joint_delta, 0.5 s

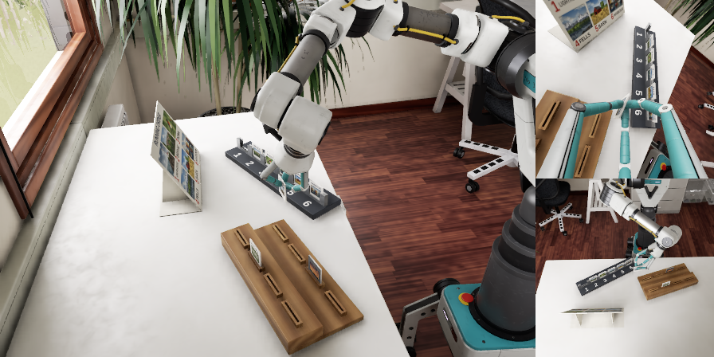R joints 120 4 -116 73 -86 100 48, 622 -46 123, 14 -55 -82, -97 -25 1, 0, tips 0 -8 199, 5 3 199, -4 3 199. Torso joints 214. Camera 647 819 744, 1 -82 -57, -100 2 -5

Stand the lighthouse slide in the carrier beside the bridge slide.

R530659470581444432368504t500512496i486492493m514492493
